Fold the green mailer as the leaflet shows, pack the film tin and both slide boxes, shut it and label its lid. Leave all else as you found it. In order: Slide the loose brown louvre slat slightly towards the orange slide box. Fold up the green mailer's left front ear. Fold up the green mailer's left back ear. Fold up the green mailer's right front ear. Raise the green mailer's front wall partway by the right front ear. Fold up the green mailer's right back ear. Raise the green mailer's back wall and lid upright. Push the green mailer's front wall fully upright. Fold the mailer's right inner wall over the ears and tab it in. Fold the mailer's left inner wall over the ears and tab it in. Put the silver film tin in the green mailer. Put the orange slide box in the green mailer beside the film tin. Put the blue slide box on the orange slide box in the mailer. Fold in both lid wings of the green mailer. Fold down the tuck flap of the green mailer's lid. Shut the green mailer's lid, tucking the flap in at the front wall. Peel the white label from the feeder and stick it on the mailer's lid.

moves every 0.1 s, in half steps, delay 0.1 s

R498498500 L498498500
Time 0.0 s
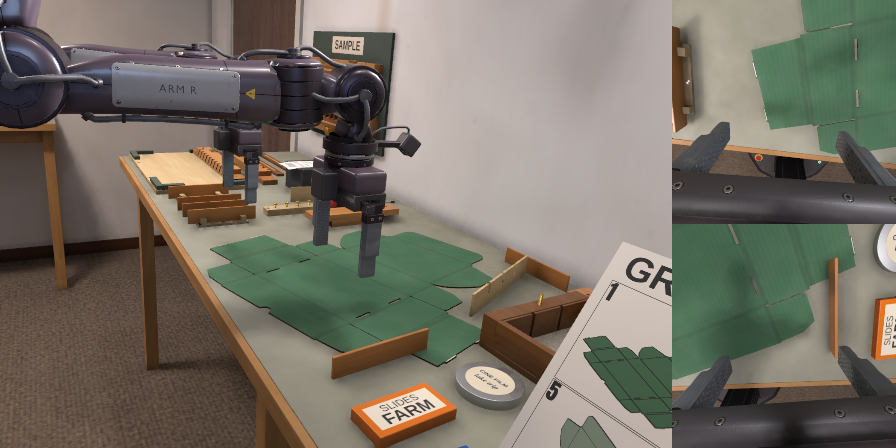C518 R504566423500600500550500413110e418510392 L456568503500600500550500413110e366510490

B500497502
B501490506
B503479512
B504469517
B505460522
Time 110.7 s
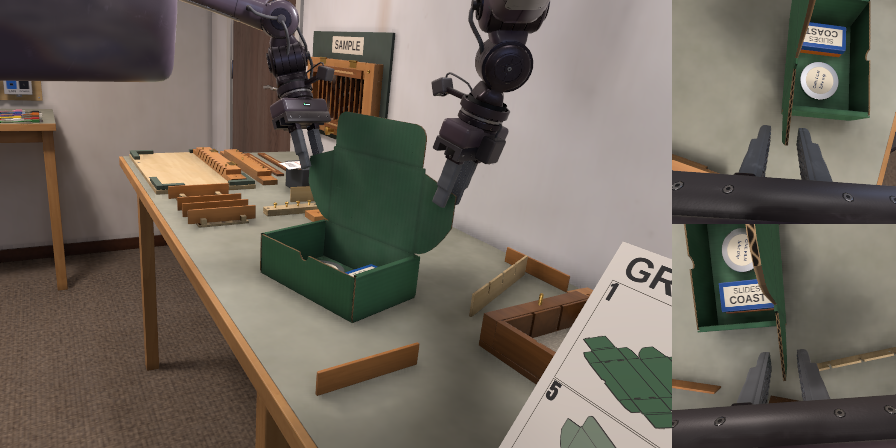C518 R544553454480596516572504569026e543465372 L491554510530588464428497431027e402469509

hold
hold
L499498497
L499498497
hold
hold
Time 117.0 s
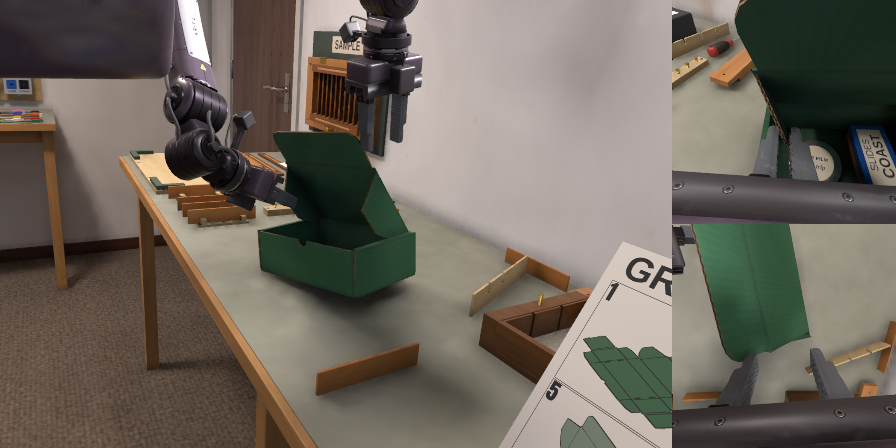C518 R515532462505598518574485565053e538448384 L482565484562548563572497431004e425469501

Re488498521
hold
R502498492502500501500
hold
hold
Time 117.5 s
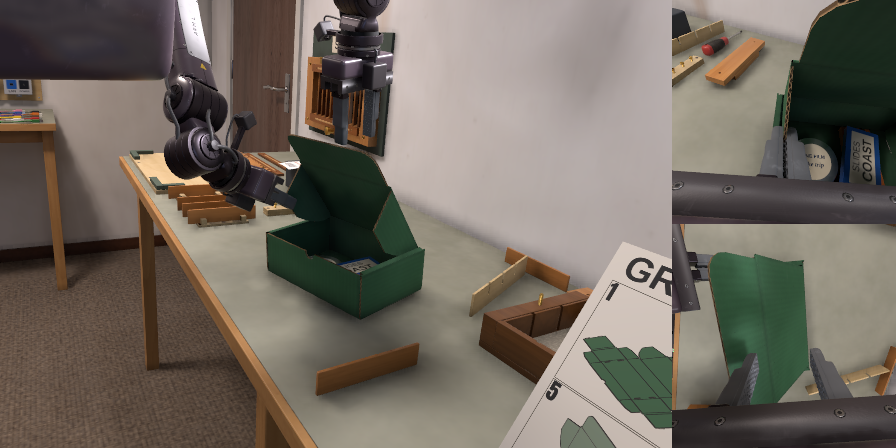C518 R508533469504599516572486568053e533445392 L482566483562549561571498429002e425469501

hold
hold
hold
hold
R509500504 L504500500498500504500
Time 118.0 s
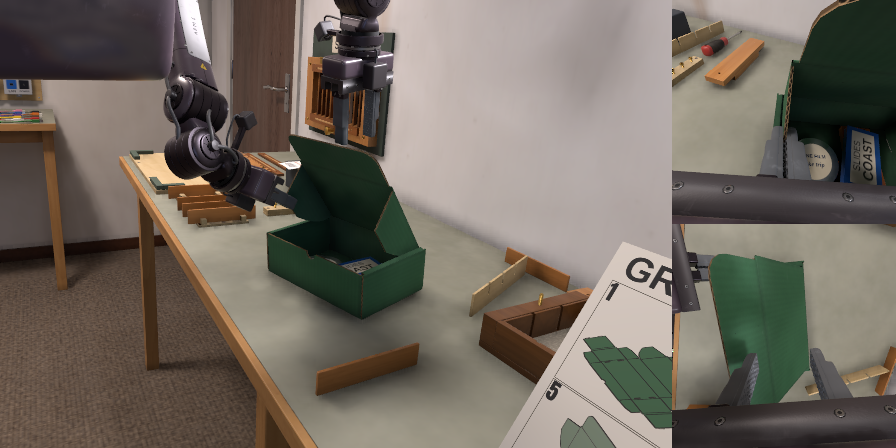C518 R508533469504599516572486568053e533445392 L482566483562549561571498429002e425469501

R518500513 L507500503494500508500
R518500513 L509500504494500508500
R512498508 L509500504497500507500
R504498502 L505498503498500504500
hold
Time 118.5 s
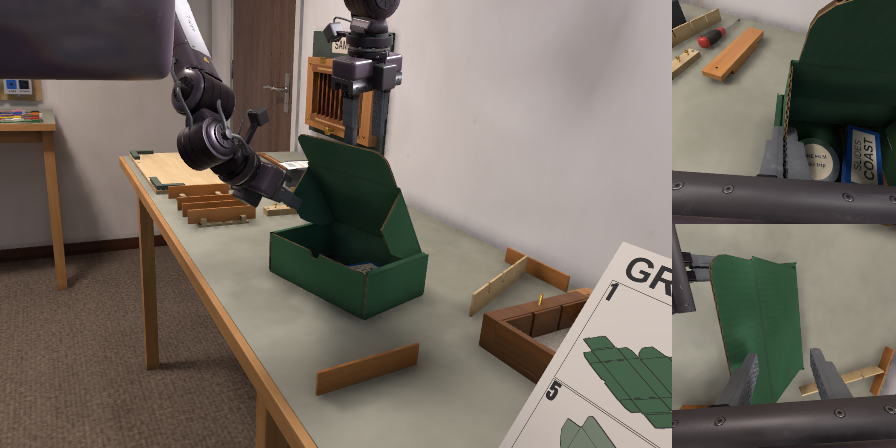C518 R512533472504599516572486568053e532446393 L484566485559556558571500429002e418471505

hold
hold
hold
R494504490500498500500
R488512483
R483518479
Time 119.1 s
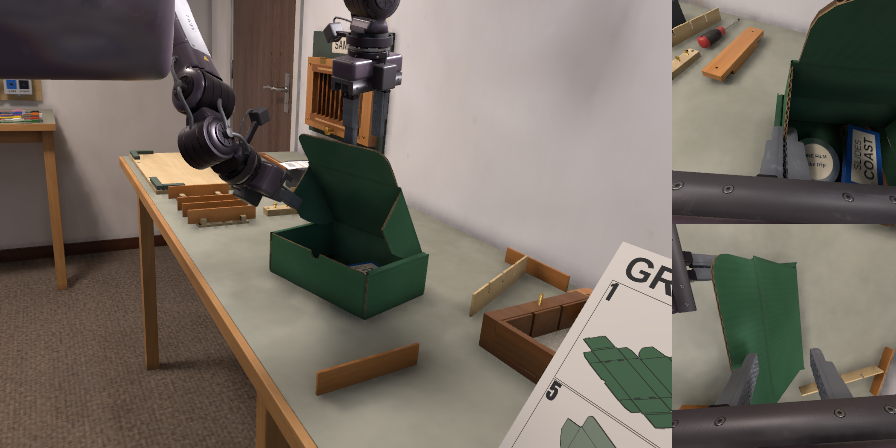C518 R511533472504599516571486569053e533446393 L484566485559556558571500429002e417471505

R480522477
R480532477
R482540478 L501498498
R487548485
R493552492e497520512
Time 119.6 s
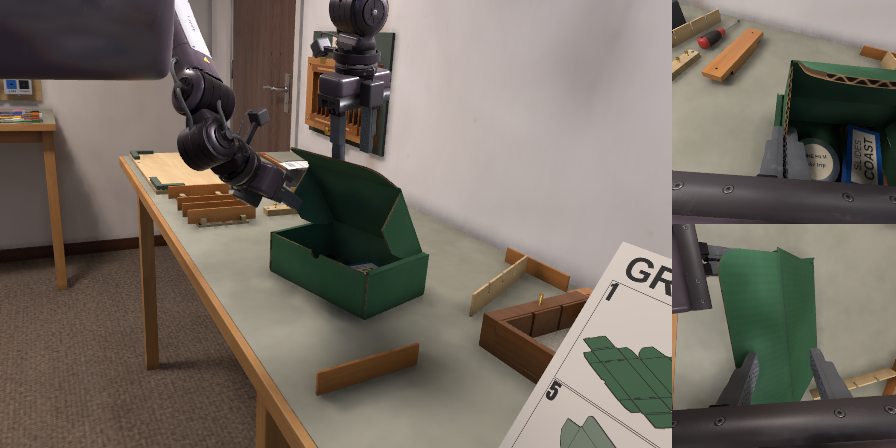C518 R506540467504599516571486569053e534450392 L485566484559555559571500429002e418471504

R502546501e497520512
R506540505e497522512
R512532508
R512526508
R510518507
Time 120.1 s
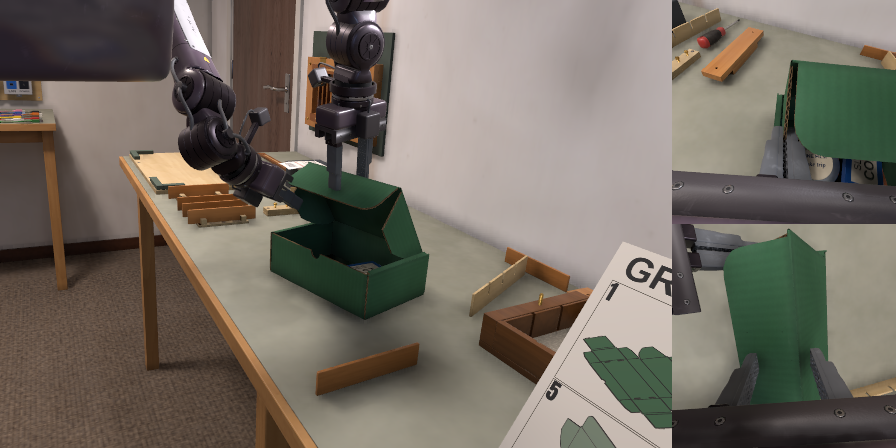C518 R507551467503599516571487569053e534455394 L485566485559556559571500429002e417472505

hold
R495492496
R490478489
R490470489
R492470489 L497498496500500500513
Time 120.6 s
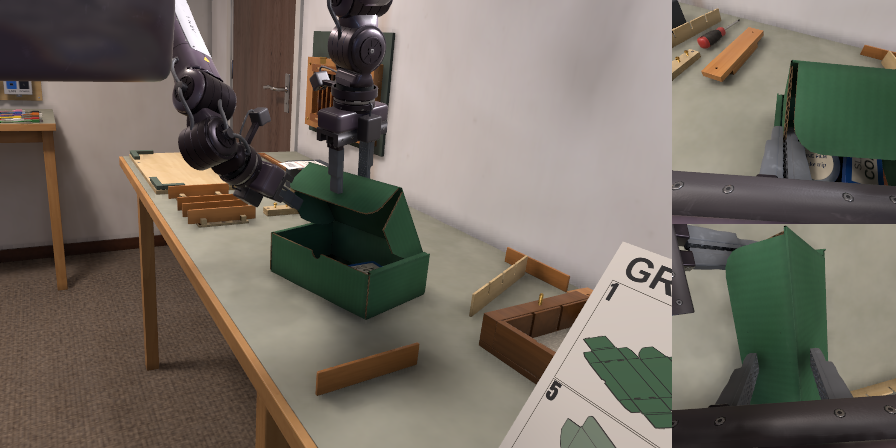C518 R507551467503599516571487569053e534455394 L485566485559556559571500429002e417472505

R494480493
hold
hold
hold
hold
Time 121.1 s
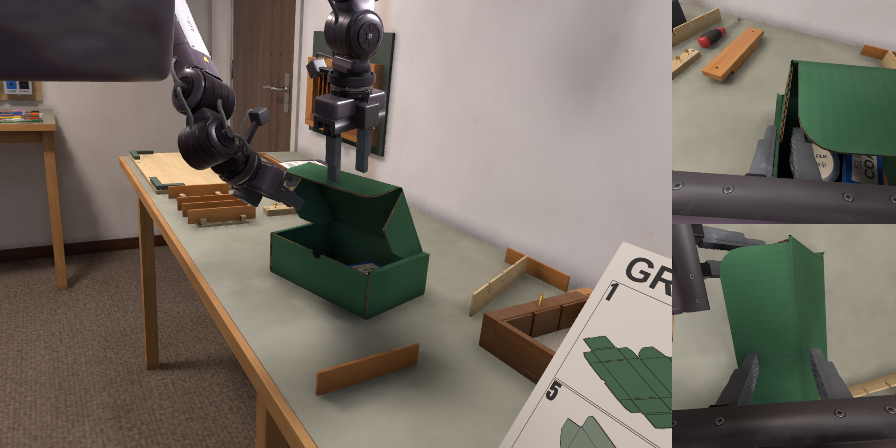C518 R506547466504599516571486569053e534453393 L484566484559556559571500429015e417472505

hold
L496498498501502503500
L493496497499504506500e494494504
L487488490496508514500
L481482484496514522500
L476482486499524530500
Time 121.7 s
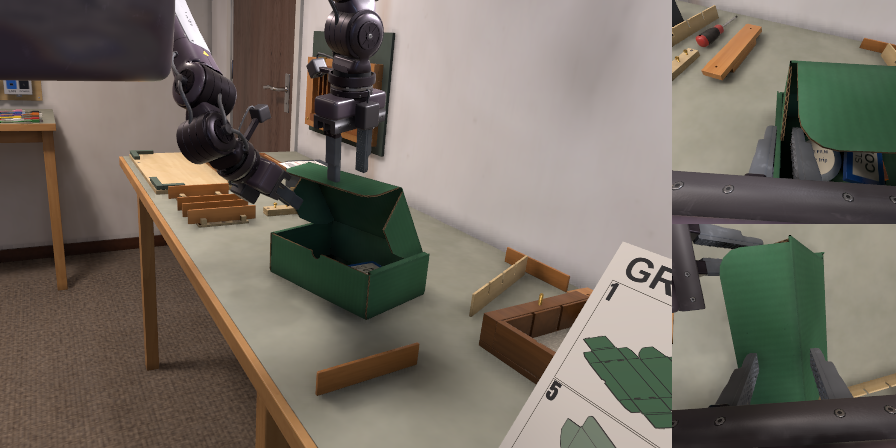C518 R506547466503599516571486569053e534453393 L483565483558560556568503427015e414471506

L476484491502534534500
L479494501501540527500e462444511
L484504510499542517500e455434510
L483508516496544509540e432452508
L483510521494550508540e407482505
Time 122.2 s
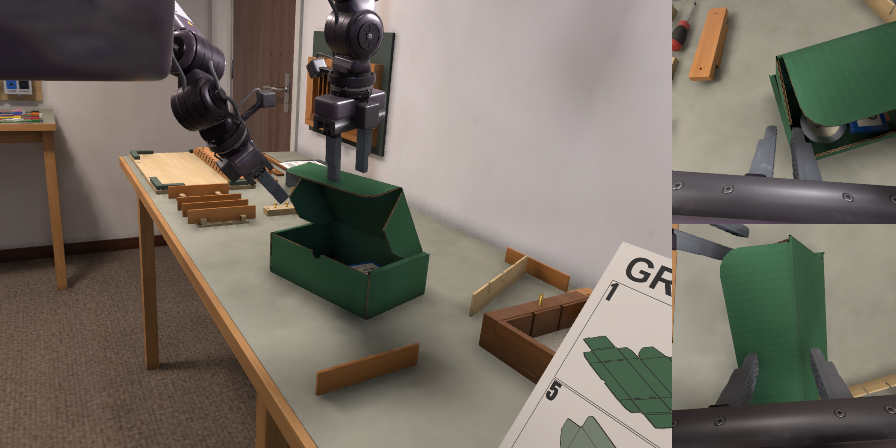C518 R506547466504599516571486569053e534453393 L478563483556574538539516410015e399463510

L484510524495556511540e402506500
L492512521495558511540e422516496
L504516515494558513540e458520496
Re498504504 L515516509494558513532e496522500
R501500498 L524518505494558513500e522524501
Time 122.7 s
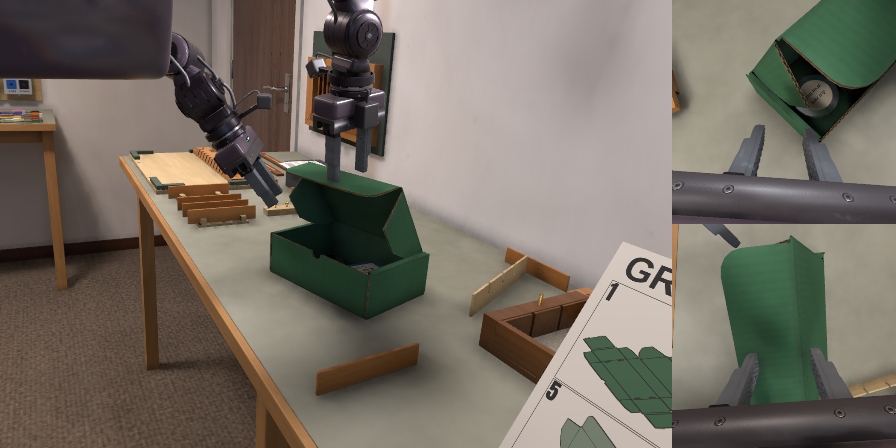C518 R505547466504599516571486569053e534453393 L475566489559581503488513401046e378464510

L529518505494558513500e547520504
L532524502494558513500
L532532497492558512500
L527538495495548511500
L513536495497524505500
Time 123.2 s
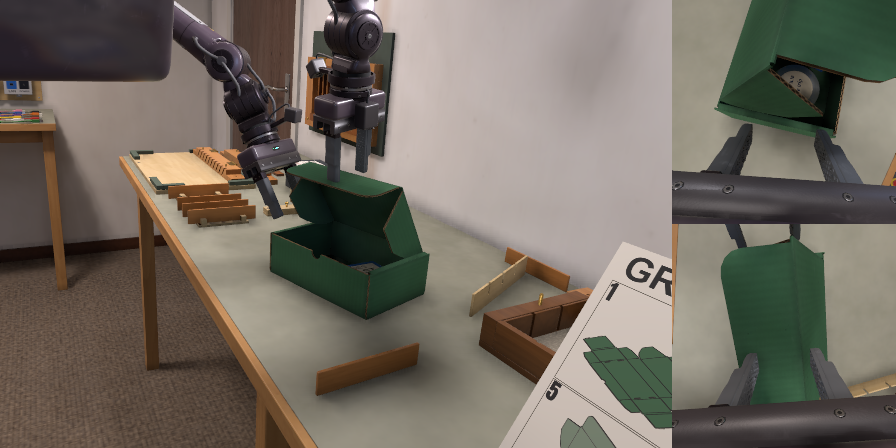C518 R506547466504599516571486569053e534453393 L483573491541586470437503422064e393468510

L502528496499506502500
hold
hold
L497506496
hold
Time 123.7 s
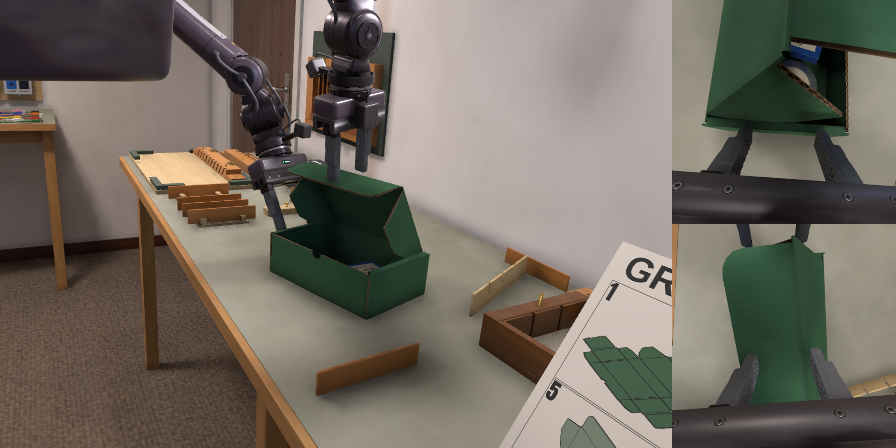C518 R505547466504599516571486569053e534453393 L485579491536586464429500430064e400470509

R503504499500498500500
R509516500500496500500
R512532499501494498500
R503546495
R494554488504498497500
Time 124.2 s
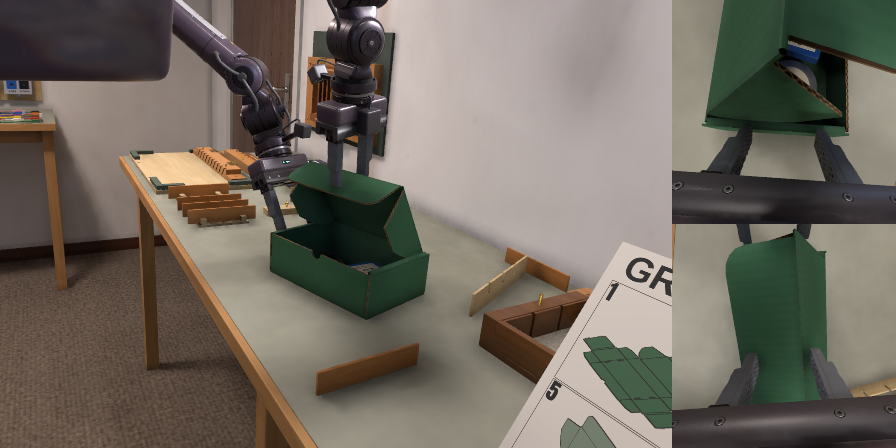C518 R507550466503599516569486571053e534454393 L485579491536586464429500430064e400471509

R497550492504500495500
R501544494505500494500e496516509
R498538495511500490500e500518504
R494536493517500484500e500520500
R494534490521500479500
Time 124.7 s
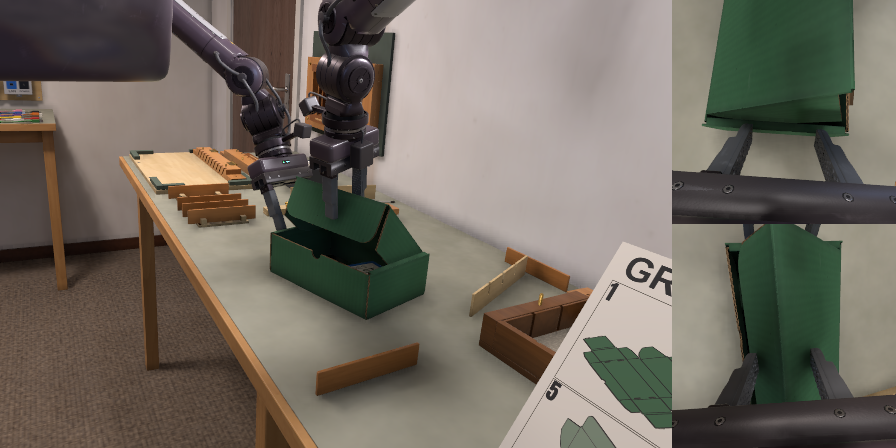C518 R505562464508597521568479571053e534460394 L485579491536586464429500430064e401470509

R492534489524500478500
R494532490524500478500
R492530489515500487500
R492526489495500506500
R492522489475500524500
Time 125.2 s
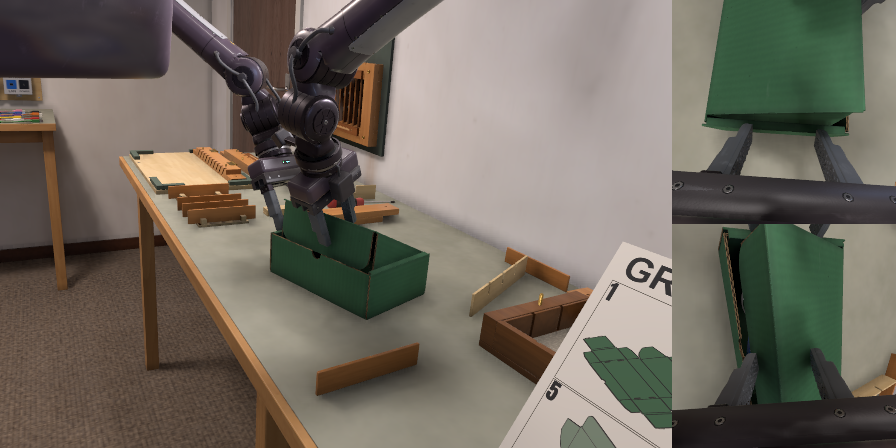C518 R503571462525589538562455564054e534466395 L485579491536586464429500430064e401470509

R494518493466500535500e498502504
R494518493462500538500e491504514
R496514494462500538500
R496512494466500535500
R495512496475500526500
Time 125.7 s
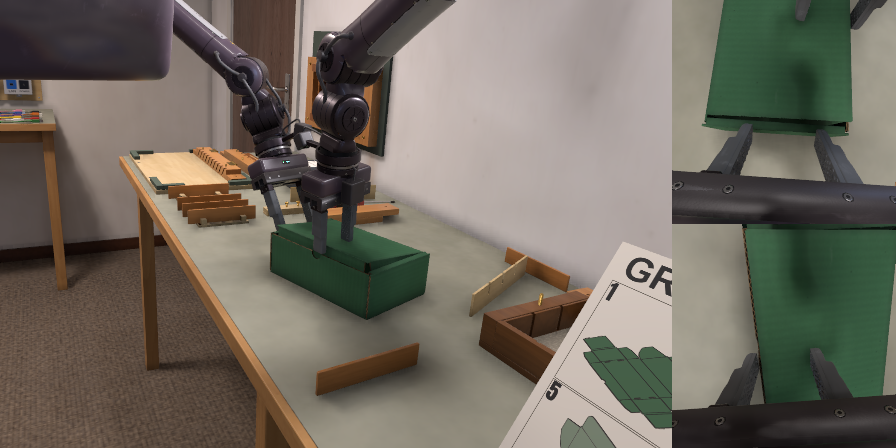C518 R502576460498599510569494572053e533468397 L485579491536586464429500430064e400470509

R497512496484500515500
R497508496
R497508496
hold
hold
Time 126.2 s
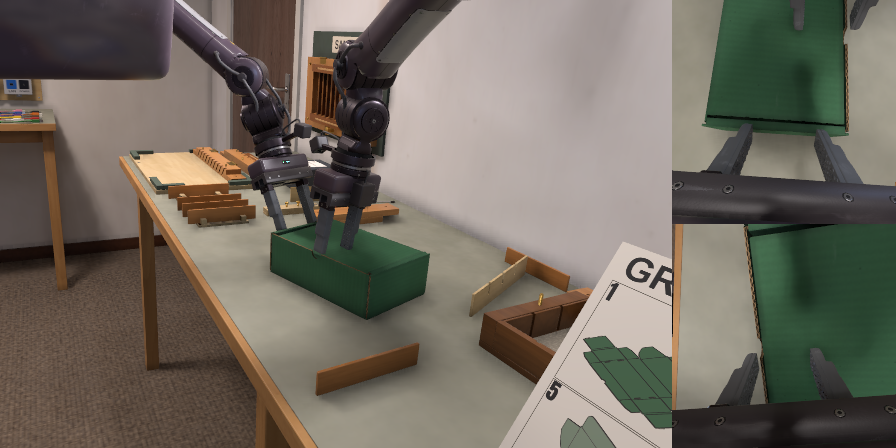C518 R502577460486599498569511571053e530470400 L485579491536586464429501430064e400470509

R517478492510500507500 L472474507518498491478
R538450489521502512460 L446444516535494481500e390474508
R564438490527502513460 L429430515541492475500e356482496
R579446491527502513460 L417438512541494475500e354500477
R591456494525502512500 L425456533534494479500
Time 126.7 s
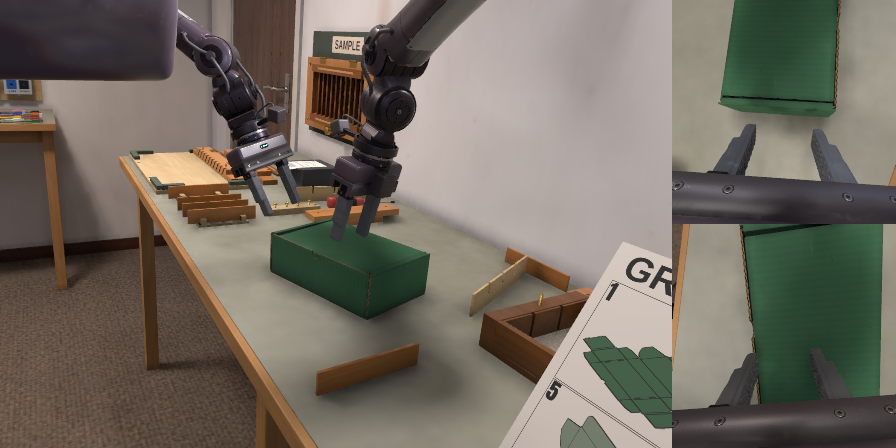C518 R510569459480597510569507572053e538466387 L475570494547587483432523430050e380467510

R588464497524502509468 L438478557525496485500
R555478500515500505500 L450492578519498487500
R520494500505500503500 L454502589517498488500
L452504592516498490500
L450502592516496490500
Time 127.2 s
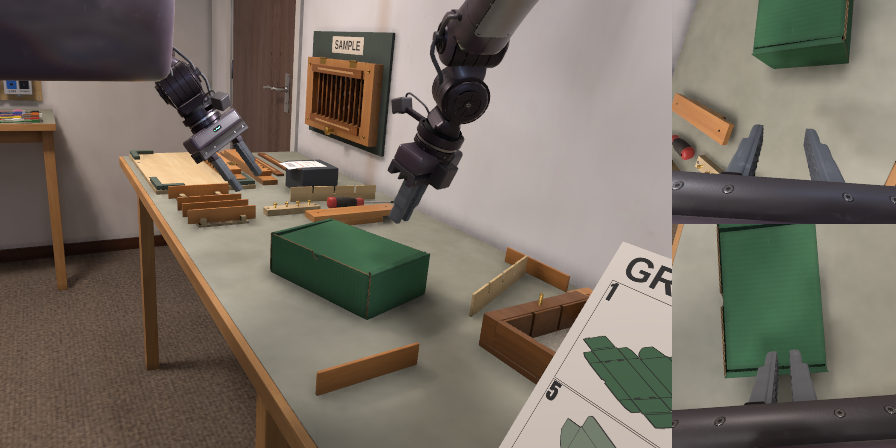C518 R527562459473593526569500572009e543465372 L459564510560580505440549437042e353467501

L451500590516496490500
L454502589516498490500
L456502590516498490500
L456502590516496490500
L456500590516496490500
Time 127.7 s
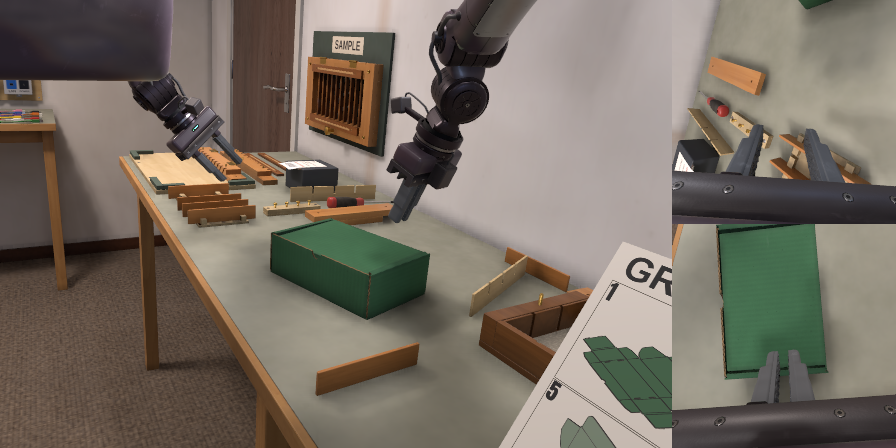C518 R527562459473593526569500572009e543465372 L446565536567572518447563444042e345468496

L456500590518498491500
L456500590518498491500
L454502589516496490500
L456502588516496490500
L456500590516498490500
